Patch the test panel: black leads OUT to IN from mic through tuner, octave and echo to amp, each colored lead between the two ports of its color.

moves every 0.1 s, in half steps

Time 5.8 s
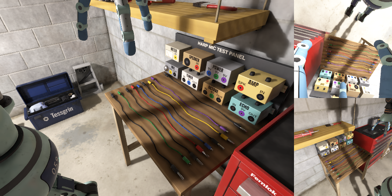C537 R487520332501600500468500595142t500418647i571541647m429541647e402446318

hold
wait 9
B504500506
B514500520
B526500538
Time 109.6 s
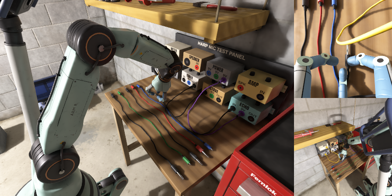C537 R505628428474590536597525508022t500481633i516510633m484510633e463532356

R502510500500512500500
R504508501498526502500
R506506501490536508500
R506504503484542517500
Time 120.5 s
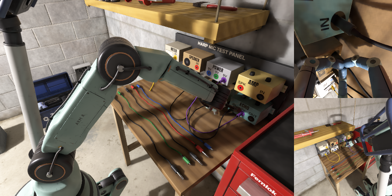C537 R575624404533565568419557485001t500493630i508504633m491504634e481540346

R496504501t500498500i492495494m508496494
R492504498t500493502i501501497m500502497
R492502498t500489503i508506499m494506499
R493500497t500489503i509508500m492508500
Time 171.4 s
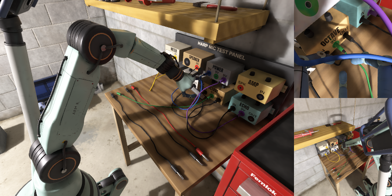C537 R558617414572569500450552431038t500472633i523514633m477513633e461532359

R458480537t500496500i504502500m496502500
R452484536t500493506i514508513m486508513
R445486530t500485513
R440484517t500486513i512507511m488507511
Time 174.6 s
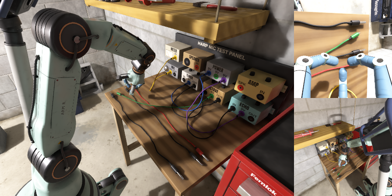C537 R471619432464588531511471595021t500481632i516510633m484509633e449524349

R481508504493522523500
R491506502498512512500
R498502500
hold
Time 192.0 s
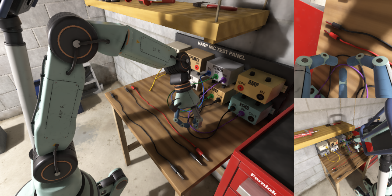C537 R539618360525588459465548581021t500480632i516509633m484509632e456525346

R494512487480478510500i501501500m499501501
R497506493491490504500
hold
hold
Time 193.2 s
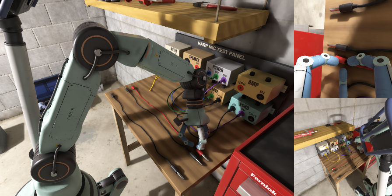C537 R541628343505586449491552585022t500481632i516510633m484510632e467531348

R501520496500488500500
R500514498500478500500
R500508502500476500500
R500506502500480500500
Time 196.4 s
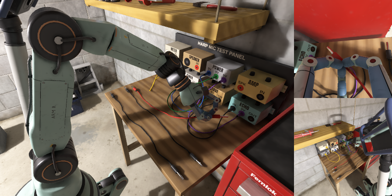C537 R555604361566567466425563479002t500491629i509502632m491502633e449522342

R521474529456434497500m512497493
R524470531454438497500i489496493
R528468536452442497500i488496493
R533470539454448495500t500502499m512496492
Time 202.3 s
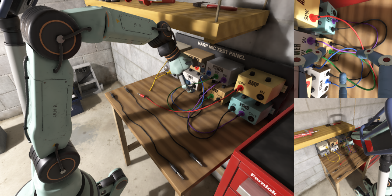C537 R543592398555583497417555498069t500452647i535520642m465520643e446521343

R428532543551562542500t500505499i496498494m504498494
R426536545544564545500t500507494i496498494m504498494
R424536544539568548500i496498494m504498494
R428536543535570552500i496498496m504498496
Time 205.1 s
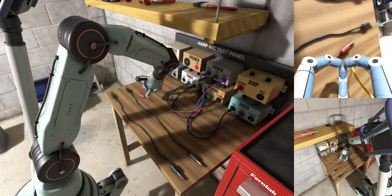C537 R493622427463586536530474592010t500486632i511506632m489506632e459529353

R468534516500506500500
R482530509
R493524505i501501500
R498520502
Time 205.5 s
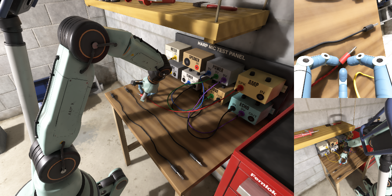C537 R488629430464586537532474591021t500481633i516509633m484510632e459529355

R498514500
R500510500
R500506500
hold
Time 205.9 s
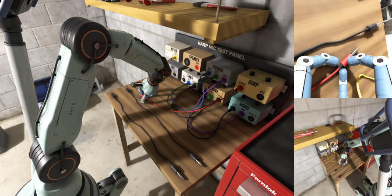C537 R488631430464586537533474591021t500481632i516509633m484510632e459530355

hold
Rt500505500i496497500m504497500
hold
Ri499500500
Rt500504500i500501500m504498500
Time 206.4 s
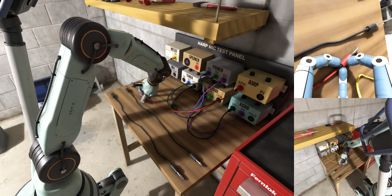C537 R488631430464586537533474591015t500486632i515509633m487507632e459530355

Rt500504500m504498500
Rt500504500m499500500
Rt500502500m499500500
Rt500501499i496497498m503498498
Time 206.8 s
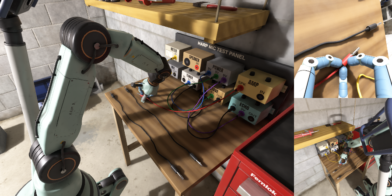C537 R488631430464586537532474591013t500489633i516510633m488507633e459530355

Rt500502498i495496497m506496497
Rt500503497i495496497
Ri497498499
R500498500
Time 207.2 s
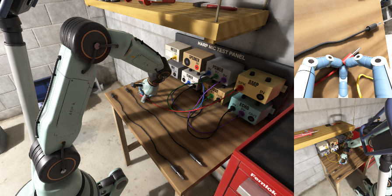C537 R488631430464586537532474591007t500490632i512507630m491506632e459530355

R501492496i500500501
R504486489t500503498m504496497
R508478481t500504498i497498498m505496496
R514468472i496498498
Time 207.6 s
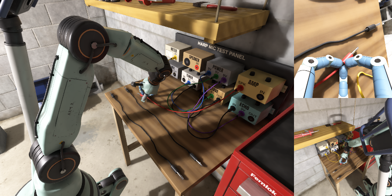C537 R489628428464586537532474591007t500490632i512507630m491506632e458529354

R521462465m505496496
R527458467
R535452468500504502500t500504498m506495496
R542448472500512502500
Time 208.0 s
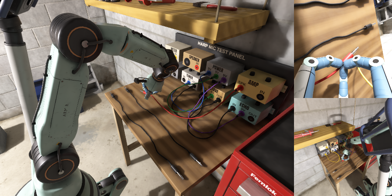C537 R495619420464585538534474591004t500490632i508505628m492507632e456526349

R549444479501524504500
R556440486502540511500t500505497i499499500
R561438491505554515500
R560442495508566520500i498499500m506494495
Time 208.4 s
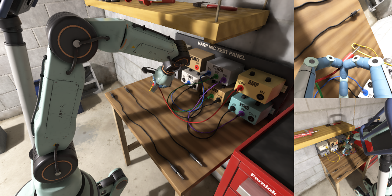C537 R507605417471582549560476577003t500491632i508504628m492507633e455525345

R555450500510574524500t500506496m507494494
R546466507509574526500t500507496i497498499m508493493
R537478509510574531500m509493493
R529488510512570533500i497498499
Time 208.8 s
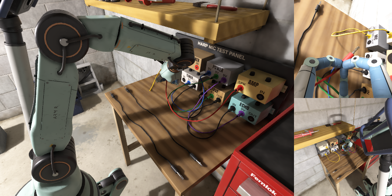C537 R518597419487574566594489531002t500491633i507504628m492507633e452523342

R527492509514570535500t500507495
R527492509515566538500i497498498m509492492
R526494511519564540500
R526494511523562541500
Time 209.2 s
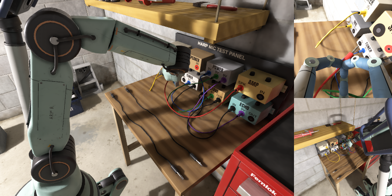C537 R525595421504564577597518481001t500491633i506504629m492507633e449522341

R526494511525558541500
R530496514525548538500
R535502519523536531500
R541506522516526521500
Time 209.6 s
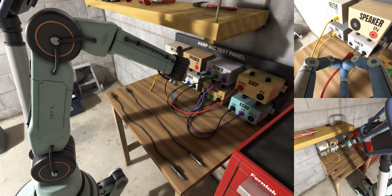C537 R532594425516552584574549455001t500491633i506504629m493507633e450522341

R542508524510516512500t500507496i498499499m508492493
R540508526t500506497i499500500m507493495
R534510523
R524508515500500500500
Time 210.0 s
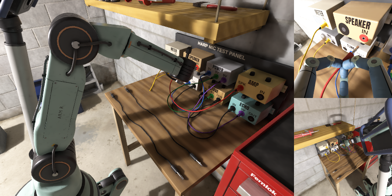C537 R541596430519550585568555452001t500492633i507504629m493507634e458526345

R513504509i498499499
hold
R502500500
hold
R500500500
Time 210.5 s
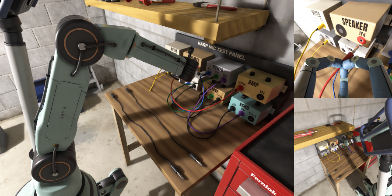C537 R542596431519549585568555452001t500492633i507504629m493507634e459527346

R502500502
R507498503500496500500
R511498506500494498500
R517498509502494498500
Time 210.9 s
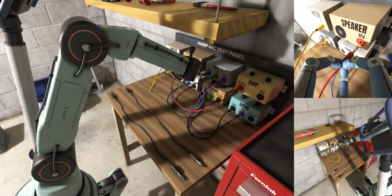C537 R544596432517549585570555454001t500492633i507504629m493507634e461528346

R516498511
R517500509500498500500
R513498509
R513500509
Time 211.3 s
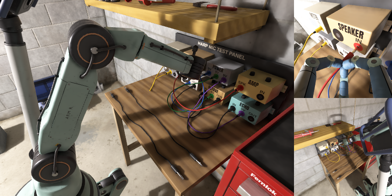C537 R547595435516549586571555456001t500492633i507504629m493507634e465530348

R515500509
R517500509
R518498510t500507496m508492494
R520502512t500507495i497498498m509492492
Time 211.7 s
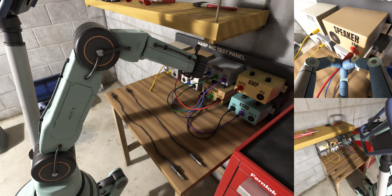C537 R550595436515549586571555456001t500492633i506504629m492507634e467532349

R518500514t500508495i496497498m510492492
R522500514t500509494i496497497m511492491
R525502517m511492491
R522504514
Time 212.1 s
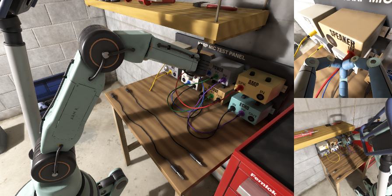C537 R553595438515549586571555456001t500491633i506503629m491507634e470534350

R516502511
hold
hold
R507502505
R502502502t500509495i497498498
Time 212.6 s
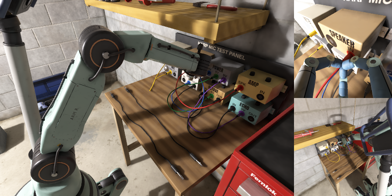C537 R553595438516549586571555456002t500491633i506503629m491507634e470534350

R496502499t500504497i500500499m508494494
R493502497t500496499i506503502m499499497
R491502494t500490500i510506503m493502499
R491500494t500489500m490503499
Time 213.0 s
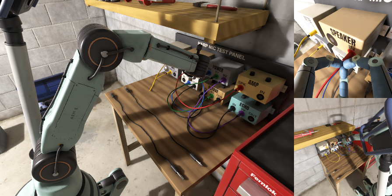C537 R552595437516549586571555456007t500488632i510506630m491507632e469533350

R495498495
R497498493t500496500i505502501m494503500
R494494487t500496500i505503501m496502501
R490490478
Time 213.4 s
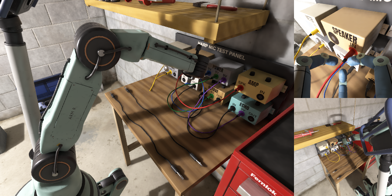C537 R551595436516549586571555456025t500479633i517510633m482510632e467532349

R485482473
R481476472t500495500i504502500m496503500
R474468477498498500500t500489503i514508507m486508507
R467466481496496497500t500483511i518510513m481511513
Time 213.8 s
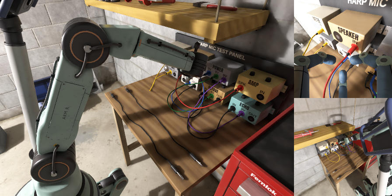C537 R546590430516549586571555456037t500473633i523514634m477513634e461528345

R455474491492490490500t500483513i516509512m484509512
R443488499485480481500
R429508507479468470500
R418526511475458462500
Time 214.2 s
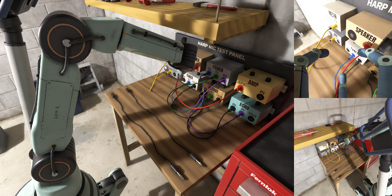C537 R534587429511555582584539462073t500457646i539523646m461522646e453523343

R412538513472448458500
R410544513472442458500t500486500i494497494m506497494
R408548513473436460500t500498500
R408550513477434463500t500505497i495497494m505497494
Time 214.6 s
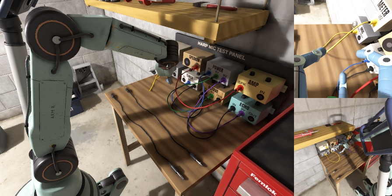C537 R514597431499570572600504498071t500449647i534520642m466520642e447521342

R410552513480432466500t500505500i496498494m504498494
R412552511484430466500t500505499i496498494m504498494
R412554511485430471500t500506494i496498494m504498494
R414552512488430475500t500506494i496497496m504497496
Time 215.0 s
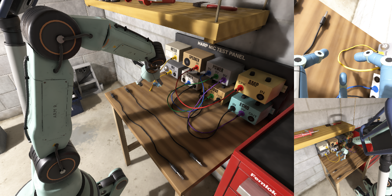C537 R493609434485581557585481549057t500458644i529517635m471517635e447521343

R425548510492434480500t500505495i496497498m504497498
R440540507495444485500t500505494i496497499m504497499
R456530506498458491500t500505494m505497499
R473518503499474496500t500505494i495497499m505497499
